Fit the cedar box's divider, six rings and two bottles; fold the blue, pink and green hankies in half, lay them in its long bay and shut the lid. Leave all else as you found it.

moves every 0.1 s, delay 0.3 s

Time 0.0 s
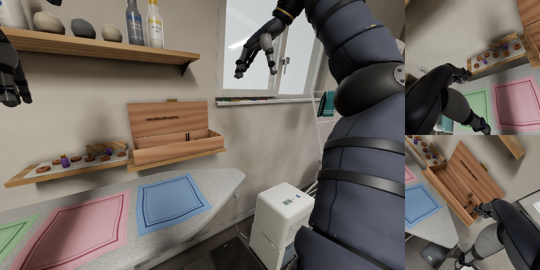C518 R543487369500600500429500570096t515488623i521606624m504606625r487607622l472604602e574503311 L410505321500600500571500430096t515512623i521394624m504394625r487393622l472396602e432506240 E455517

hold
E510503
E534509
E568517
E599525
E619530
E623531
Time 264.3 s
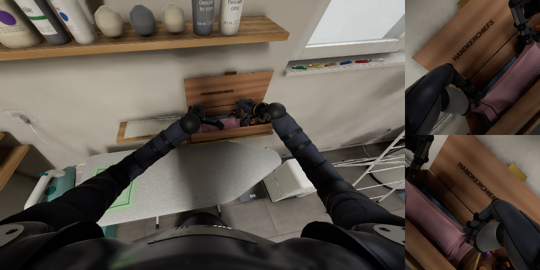C555 R547630373485595528457468584000t515536624i524548625m506545624r490543556l478542551e604612273 L503630364505595531486532406000t515464625i523452625m506453626r490457556l478458551e431617286 E500554

R498509511502500501500 L498510512502500499500
R498509511503500501500 L498510511502500499500
R498509511502500501500 L497509511503500500500
R498509511502500501500 L497509511503500500500e499499502
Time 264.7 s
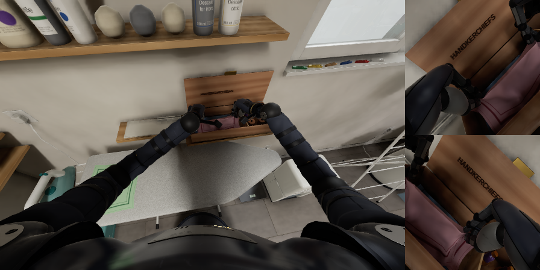C555 R546634378485594530456467584000t515536624i524548625m506545624r490543556l478542551e601613275 L502634370505594533486533407000t515464625i523452625m506453626r490457556l478458551e431617286 E500554

R498510511503500502500 L498510511502500499500e499498502
R498511510 L498510511503500499500
R499511510502500501500 L498511510
R498511509503500501500 L498511509502500500500
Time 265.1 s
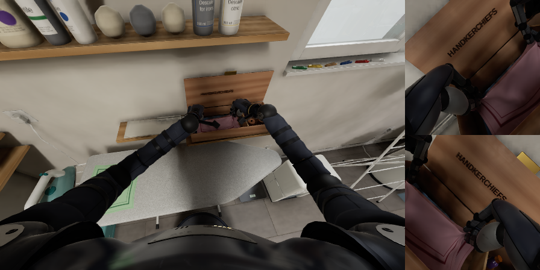C555 R545638383483593533457463582000t515536624i524548625m506545624r490543556l478542551e598614277 L501638375505593536486537408000t515464625i523452625m506453626r490457556l478458551e431617287 E500554

R498510508503500501500 L498509509503500500500
R499508507 L498509508
R499506506501501501500 L499507506502500499500
R499505505 L499504504
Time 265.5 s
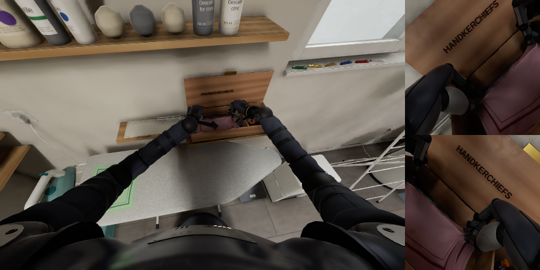C555 R545643387481591536458459581000t515536624i524548625m506545624r490543556l478542551e596614278 L500643379506592539486540409000t515464625i523452625m506453626r490457556l478458551e432617286 E500554

R500503502501500500500
L500500500
hold
L500500500
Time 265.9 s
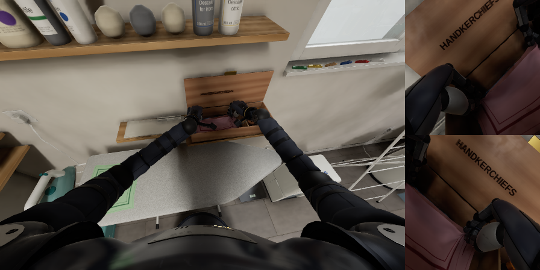C555 R544646390481591537459458581000t515536624i524548625m506545624r490543556l478542551e594614279 L500646382507591541486542410000t515464625i523452625m506453626r490457556l478458551e433618286 E500554

Lt501487496
Rt500504498i499500499m500504500r500499502l501499501 Lt501492497i500500499m500500498r500501501l501501501
Rt500497500i501510501m501514502r500499504l501497503 Lt500501499i501489502m500489500r500501504l501501503
Rt500492500i501515501m500518501r500496507l500499505 Lt500508499i501484501m500483500r500502505l500502504
Rt500491501i501515501m500516501r500498507l500499504 Lt500511500i500484500m500484500l501502507
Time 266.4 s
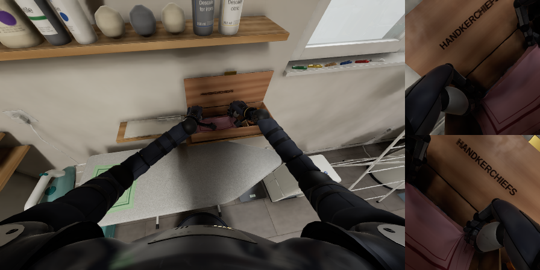C555 R544646390481590538458457580000t515536624i524548625m506545624r490543556l478542551e594614279 L500646382507591541486542410000t515464625i523452625m506453626r490457556l478458551e433618286 E500554

Ri499509500r500499505 Lt500508500i499491499m500491500r500502504l500501505
Rr500501503l500500502 Lr500502504
Rr500500502l500500502 Lr500501503l500500501
Lr500500502
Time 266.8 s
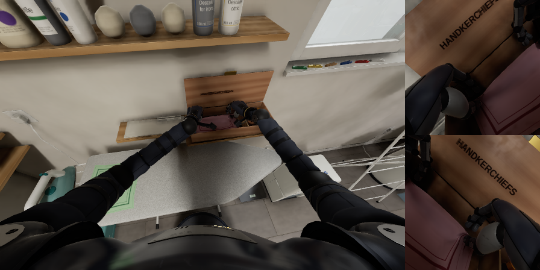C555 R544646390481590538458457580020t515529624i525563626m506564625r490540564l478540556e594614279 L500646382507591542486542410020t515471624i524436625m506435625r490459562l479461557e433618286 E500554

Rl500500501 Lr500499501
hold
Rl501499501
Rl501499501
R500499500 L500499500
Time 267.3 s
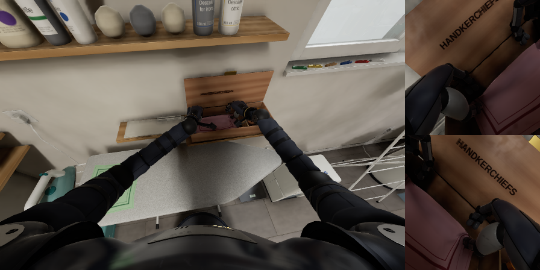C555 R544646390481590538458457580023t515528624i524565625m506566625r490540566l479539559e594614279 L500646382507591542486542410024t515473624i523434625m506434625r490460566l478461559e433618286 E500554

R500497500i500501500 L500498500
R500495500 L500495500
R500493500t500499500i500501500m500501500 L500493500i500499500m500499500
R500491500 L500491500
R500488499499500500500t500497500i500503500m500503500 L500488500t500503500i500497500m500497500
R500485497498500499500 L500485498498500501500
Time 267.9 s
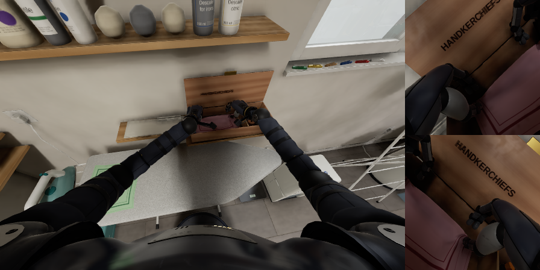C555 R544644390481590538459457580024t515528624i524566625m506566625r490540566l479539559e595614279 L500644382507591542486542410024t515473624i523434625m506434625r490460566l478461559e432617286 E500554

R500483496497500499500t500496500i500504500m500504500 L500483496497500501500t500505500i500496500m500496500
R501480494496500498500t500496500i500504500m500504500 L501480493496500501500i500496500m500496500
R502478491496500497500t500496500m500504500 L502479491495500501500t500504500i500496500m500496500e498492509
R502479487495500497500t500496500i500504500m500504500 L503480488494500501500t500504500i500496500m500496500e498492509
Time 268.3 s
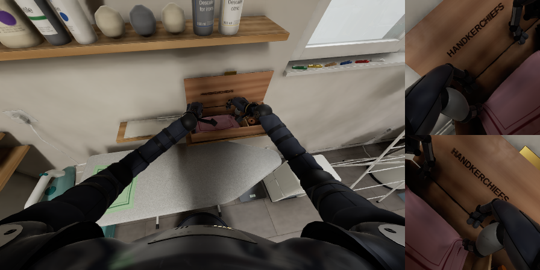C555 R544638389481592536458460581030t515524624i524569625m506569625r490540566l479539559e596613280 L500638381506592539486540409031t515476624i523431625m506430625r490460566l478461559e432616288 E500554

R502483485494500497500t500496500i500504500m500503500 L503482486494500501500t500504500i500496500m500496500
R502486485495500498500t500496500i500504500m500504500 L503485485494500500500t500504500i500496500m500496500
R502488486496500498500t500496500i500503500 L503488485495500500500t500504500i500497500m500497500
R502491487496499498500t500497500i500503500m500503500 L502490487496500501500i500498500m500498500
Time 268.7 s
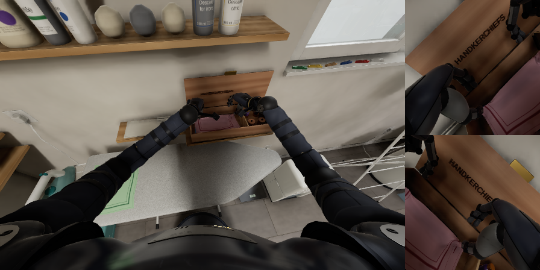C555 R545629383486595529457468584040t515519624i524575625m506575625r490540566l479539559e599610281 L501629376505595532486532406041t515481624i523425625m507425625r490460566l478461559e431613292 E500554

R502492489497499498500t500497500m500503500 L502492490496500501500t500503500i500498500m500498500
R501494492497500499500i500502500m500502500 L502494493
R500496495 L501496494498500500500
R500498497
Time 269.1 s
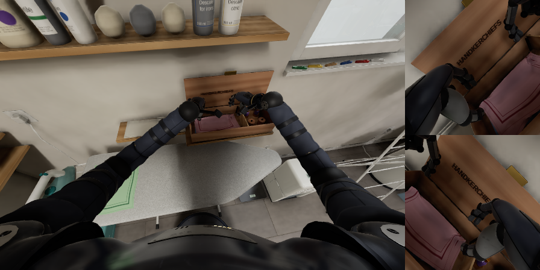C555 R546625378488596524455473585048t515515624i524578625m506579625r490540566l479539559e602608280 L502625370504597526485526405048t515485624i523422625m507422625r490460566l478461559e432612293 E500554

hold
L500500500
hold
R499500500 L499500500
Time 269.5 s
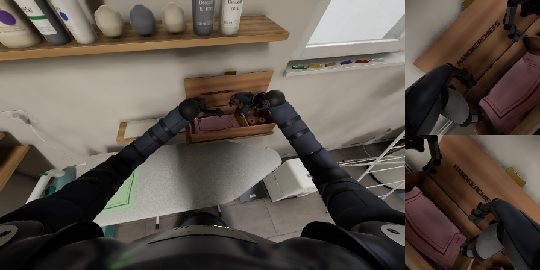C555 R547624376488597522456475586050t515514624i524579625m506579625r490540566l479539559e603608280 L502624368504597524485524404050t515486624i523421625m507421625r490460566l478461559e432612293 E500554

R494500498499502500500 L495500499500501500500
R488501494499503499500 L490501499499503501500
R481502490499505499500 L483502499499506501500
R475502487499507500500 L477502499499507500500
R470503485498509500500 L471503498498508500500
R465504482498510499500 L468503498498510501500
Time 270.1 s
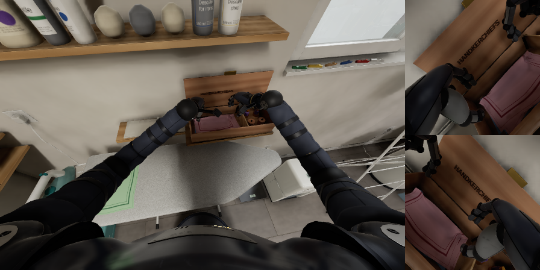C555 R543624374490597521458476588050t515514624i524579625m506579625r490540566l479539559e600610280 L499624368504597523482523404050t515486624i523421625m507421625r490460566l478461559e427611292 E500554

R462504481498511499500 L466504498498511501500
R461504480497512499500 L464505498498512501500e461486489
R460504480497512500500 L463504497498512501500
R460504480498512500500e464508504 L463503498498512501500
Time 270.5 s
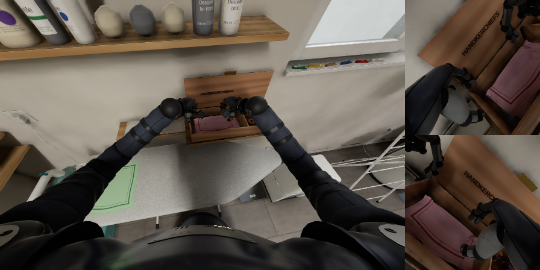C555 R530626367493598520471478593050t515514624i524579625m506579625r490540566l479539559e589616281 L487625368506598520469521407050t515486624i523421625m507421625r490460566l478461559e414609288 E500554

R460504479498511499500e470501509 L464504498497512501500
R460504479497511499500e468499510 L464504498497512501500
R461504480497512499500e461502505 L464505498498511501500
R461504480498512500500e457503501 L464504498498511501500
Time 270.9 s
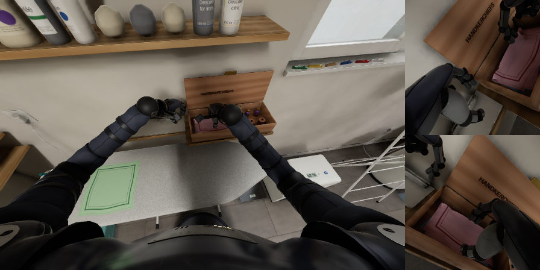C555 R513628359496598518489482598050t515514624i524579625m506579625r490540566l479539559e574620283 L471627366507598516452518414050t515486624i523421625m507421625r490460566l478461559e399602282 E500554

R461504480498511500500e460499502 L465504497498511501500
R464504481497510499500e467492508 L467503498498511501500
R469503485498509499500e474488511 L472504498498510501500
R475503488498508500500e480489511 L478503499498508500500
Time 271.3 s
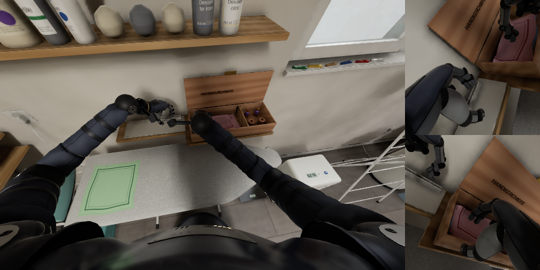C555 R497629351499599515504485599050t515514624i524579625m506579625r490540566l479539559e561620284 L457629365508599512439514422050t515486624i523421625m507421625r490460566l478461559e391596278 E500554

R482502490498506500500e486490510 L483502499498506500500
R487501493499504500500e491491509 L488501500499504501500
R493501496e496494505 L494500500
hold
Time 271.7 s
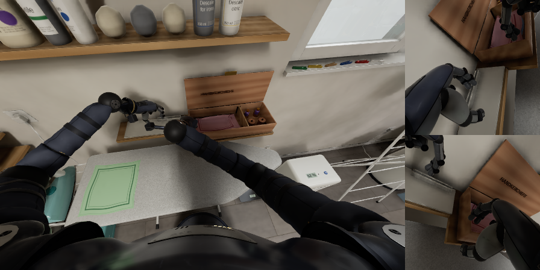C555 R484631344502599512518488598050t515514624i524579625m506579625r490540566l479539559e549616288 L445631365508599508428512431050t515486624i523421625m507421625r490460566l478461559e386592276 E500554

L500500499500500500500
hold
B500500501
B500500507
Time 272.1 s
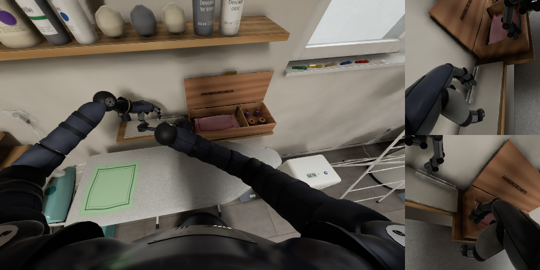C555 R480631342503599511521489597050t515514624i524579625m506579625r490540566l479539559e547614290 L441631365508599507426511434050t515486624i523421625m507421625r490460566l478461559e385592275 E500554

B500500518
B500500531
R498499499 B500500543
L498500499 B500500553
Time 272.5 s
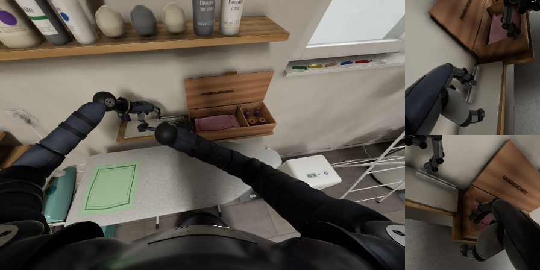C555 R480631342502599511521489597050t515514624i524579625m506579625r490540566l479539559e546614290 L441631364508599507426511434050t515486624i523421625m507421625r490460566l478461559e385592275 E500554

L498500499 B500500562
R499500499 B500500568
L499499499 B500500573
B500500575
